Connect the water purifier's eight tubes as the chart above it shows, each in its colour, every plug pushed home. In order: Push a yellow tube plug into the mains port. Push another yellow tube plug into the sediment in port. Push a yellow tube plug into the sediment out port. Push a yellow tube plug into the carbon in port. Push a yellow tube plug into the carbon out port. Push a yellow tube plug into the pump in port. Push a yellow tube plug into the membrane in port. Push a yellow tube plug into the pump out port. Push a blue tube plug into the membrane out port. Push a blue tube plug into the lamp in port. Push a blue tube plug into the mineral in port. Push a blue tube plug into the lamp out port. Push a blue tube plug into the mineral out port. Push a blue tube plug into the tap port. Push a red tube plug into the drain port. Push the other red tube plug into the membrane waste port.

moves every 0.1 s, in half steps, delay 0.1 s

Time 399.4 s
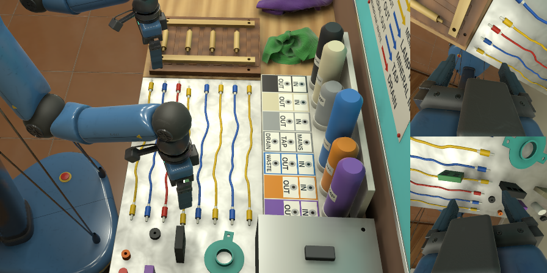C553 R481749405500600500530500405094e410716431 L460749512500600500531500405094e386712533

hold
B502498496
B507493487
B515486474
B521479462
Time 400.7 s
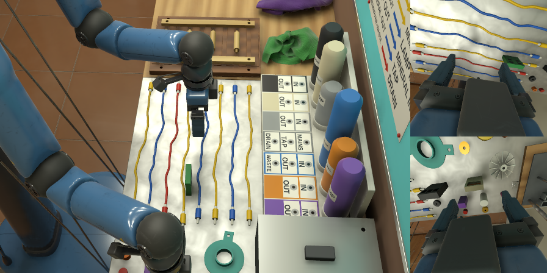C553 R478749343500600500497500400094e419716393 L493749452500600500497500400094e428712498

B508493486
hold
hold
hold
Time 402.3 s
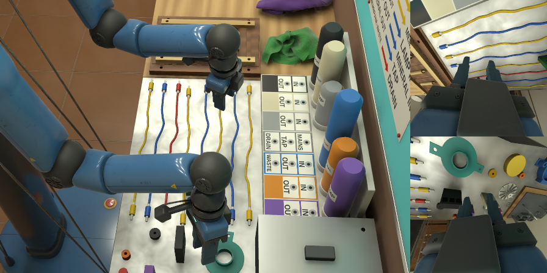C553 R497751368492597477544483412026e425715399 L509751473502599516447515417031e437712498

R558514584488458525500 L539514577530544524500
R556516578487456523500 L538516573529542529500
R553518573485454522500 L536516565527540535500
R547522565484454520500 L533518557524542530500
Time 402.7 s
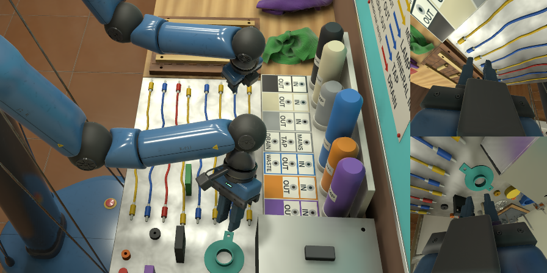C553 R509754386484591462573485434024e438711406 L518755490491592538420516442025e447707497

R541524555485454517500 L530522550520546520500
R535524546487454516500 L523524542519546514500
R528524539485454517500 L519524536518546512500
R521524529487456516500 L514526525516544513500
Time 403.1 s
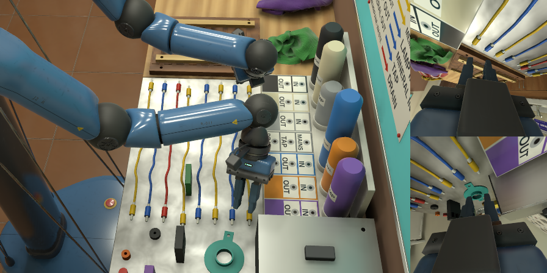C553 R519760398488583446594492466024e447705414 L525760501493583555403508475025e454703496

R515524519489462512500 L510524515515538512500
R508520509490470511500 L507520507511528510500
R504514502493480507500 L503514501507520507500
R501508502497490502500 L502506499504512502500
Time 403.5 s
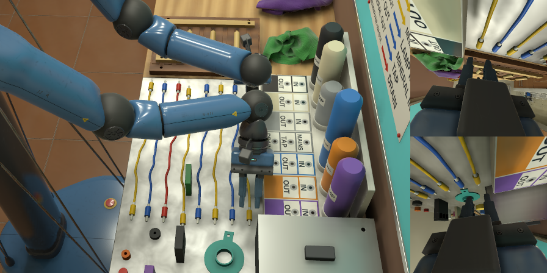C553 R521765401495577437600500492024e448703419 L527765504501577564400500501025e453703495

hold
hold
hold
R500518500 L501520502
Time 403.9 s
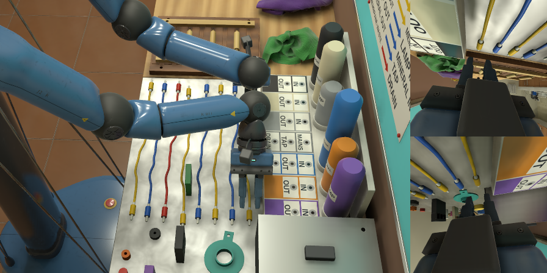C553 R521766402497577436600500495024e448704420 L527765504503576564400500505025e452704495

R501536502 L502538503
R502540503 L501542502
R502534503 L502536499
R501528502 L500528500
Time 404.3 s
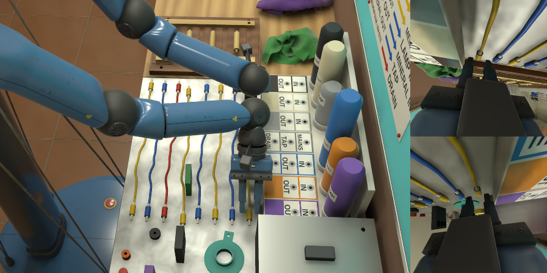C553 R522773402496576436600500495024e450702420 L527773504503576565400500505025e455702494

R500520500 L500518500
R497510499 L498510501
hold
hold
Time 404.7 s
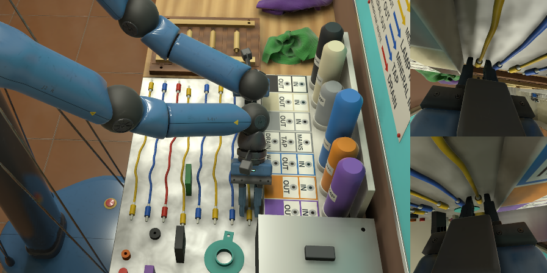C553 R522777402496577436600500495024e453700421 L527777504503576564400500505024e457700493

R500500500500500500476 L498502501498500501476
hold
L497502499500500500500
hold
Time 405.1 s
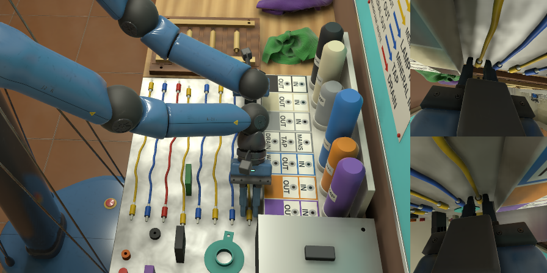C553 R522777402497577436600500495013e453700421 L527777504503577564400500505025e457700493

hold
hold
L500502500
hold
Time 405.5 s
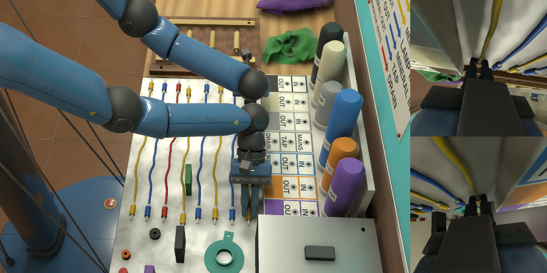C553 R522777402497577436600500495011e453700421 L527777504503577564400500505012e457700493

hold
hold
R503482501507506496500 L500484500492494496500
R504462502514512488500 L502466499485488488500
R503452505521518481500 L503452498478480481500
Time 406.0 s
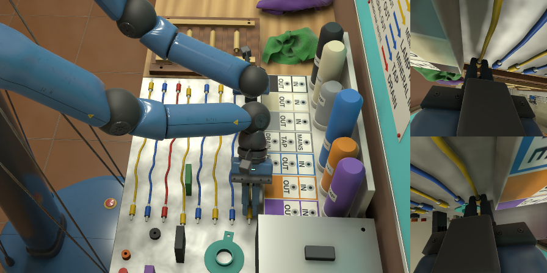C553 R522774402497579439600497491011e452701420 L527774504503579561400503501011e455702494

R503450508528524474500 L505448497470474476500
R509452513531528470500 L508450495466472474500
R516456521532528472500 L513458491465470473500
R521462529533528471500 L518464488465470473500
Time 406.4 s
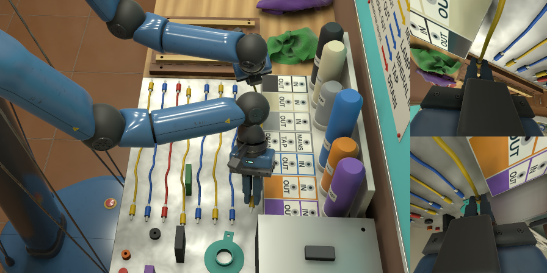C553 R524763405504590457594482471011e443707415 L529763503509590542404519479011e448708500

R523470535533528471500 L522470486465470473500
R527476545533528471500 L522474483465470473500
R528478553532528469500 L524478482465470473500
R531482561532528469500 L526482478464470471500
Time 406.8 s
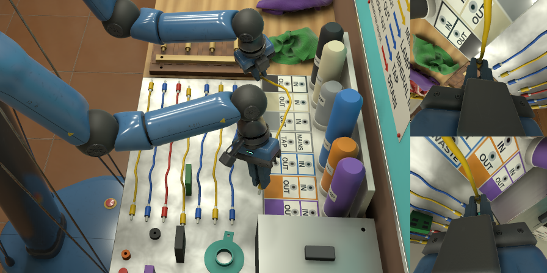C553 R530757414519596479579473446011e440709413 L534757500521596520418529451011e444710505

R532486567533528471500 L528486477466472470500
R536492572533528471500 L530492476465472473500
R538494576534528468500 L533496474465470473500
R542498578534528468500 L536500474464470471500
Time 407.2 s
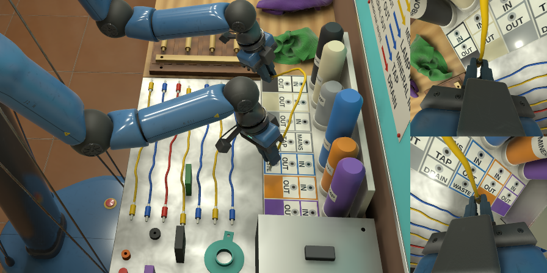C553 R537754429538592497558473423011e438710414 L540754494540592502438528427012e440712507

R544500574532528469500 L538500475464470471500
R545504569532528469500 L541502475464470471500
R548506562532526469500 L542506477467472471500
R548508547532524472500 L544508483468474473500
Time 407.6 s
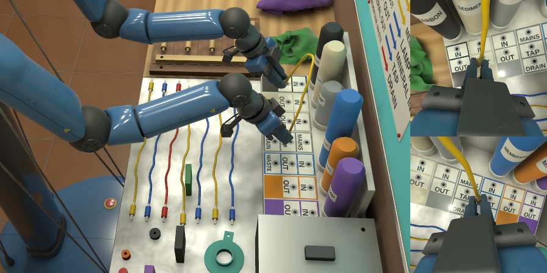C553 R547755445559580508534484407011e436711417 L549755489560580490463516408012e436714508

R545508532528522474500 L542510487470476476500
R537508516522518479500 L535508491478480481500
R526506507515512486500 L526506495486486485500
R513502501507506493500 L512502497493494493500
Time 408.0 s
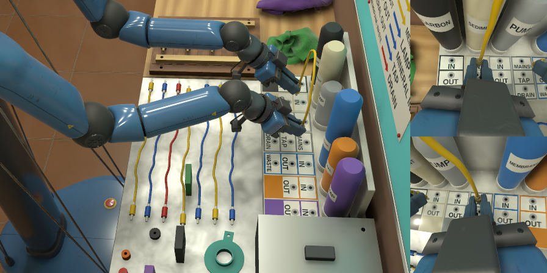C553 R556757451574566512517499402011e437710419 L558757486574566487481501402012e436714508

hold
hold
hold
R509510499 L510506501
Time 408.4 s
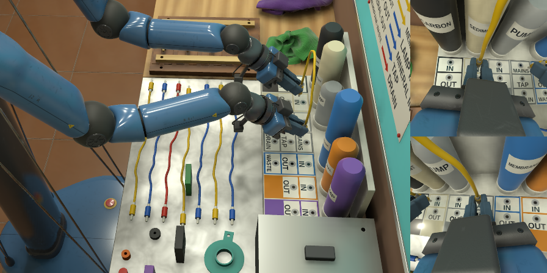C553 R557757451575564512516501401011e437710419 L559757486575564486482500402012e436714508

R518518498 L517514501
R518520498 L517518501
R511520498497502499500 L512520500
R504516499 L504516499
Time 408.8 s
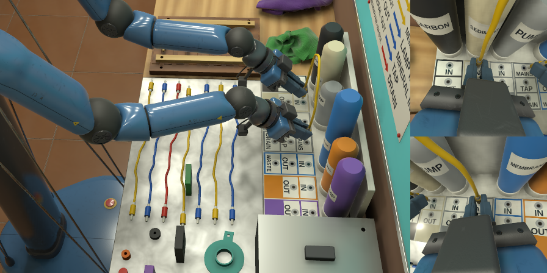C553 R561761451575565512516500401011e441708420 L562760486575565486482500402012e439713508

R500512500 L500512500
R497512499 L497512499
R497514499 L497512499
R500514500501500502500 L498514501501500502500
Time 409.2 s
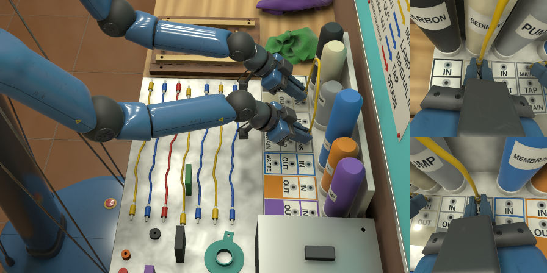C553 R561764451576564511515499401011e442707421 L562763486575564486482500402012e441712508

R499518498501500504500 L499518503501500504500
R498516497 L498516501
R498514497498500504500
hold
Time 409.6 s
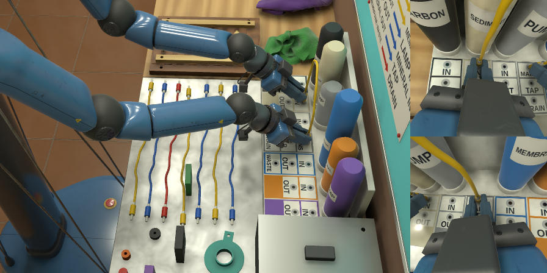C553 R561765451576564512515500401011e443706421 L563764486575564486482500402011e441712508

hold
R499518498 L498524501502500506500
R498530497497500507500 L497534502503500508500
R498538497497500509500 L498538504503500508500
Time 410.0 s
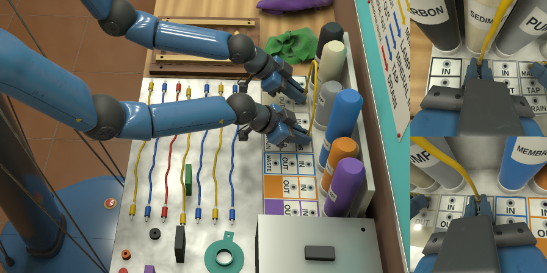C553 R561766451576564512515500401011e443706421 L563765486575565486482500402011e442712507

R499548496498500511500 L498548504502500511500
R498554494 L498554504502500513500
R498554494497502514500 L498560504503500515500
L498554504
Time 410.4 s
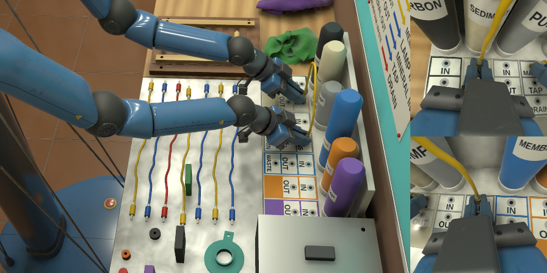C553 R561767451576564512516500401011e446704422 L563767486575564486482500402011e443711507

R497550495497500514500 L498548504
R498524497497500507500 L497524502501500509500
R499500498498500501500 L498498501500500500500
R499494498500500500500 L498492501
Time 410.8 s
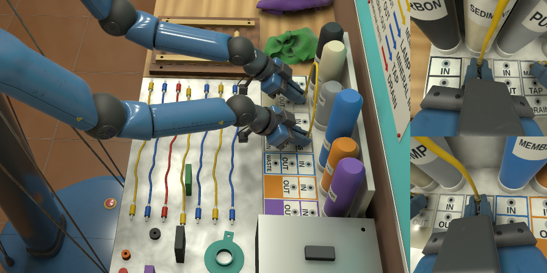C553 R561767451576564512515500401011e444706421 L563767486575564486482500402011e443711507

R499492498
hold
hold
R499496498500500500508 L498494501499500498508
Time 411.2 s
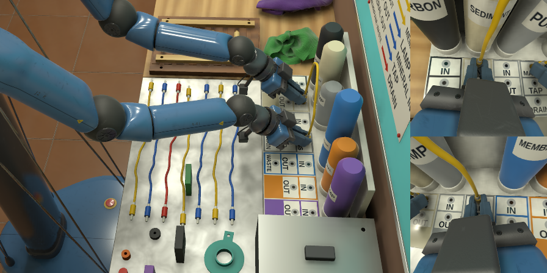C553 R561767451576564512515500401011e443707421 L563767486575565486482500402011e441712507

R499500498500500500513 L498498501500500500513
hold
hold
hold
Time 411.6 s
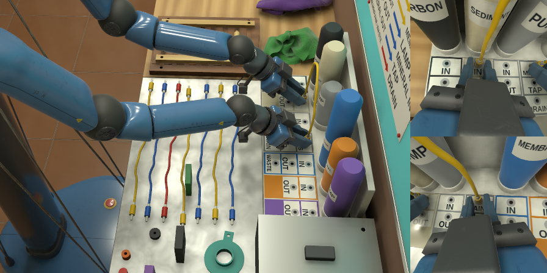C553 R561767451576564512516500401024e443706421 L562766486575565486482500402024e441712508

R497500499498500501500 L497500499
R477490498497498502500 L478492503503502501500
R457480492493496504500 L456482505508506504500
R446478483484486515500 L446476509519516514500
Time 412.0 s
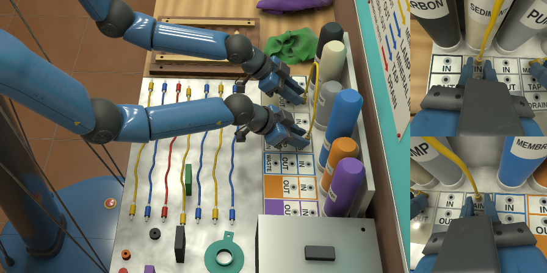C553 R558766450574566511517498401024e441708420 L559766487574566486481501402024e439713508

R443476475473476525500 L446476512530524524500
R444480465467472529500 L449480517535528527500
R445484457466472532500 L450484519536530529500
R445486450466472532500 L448486522537532531500
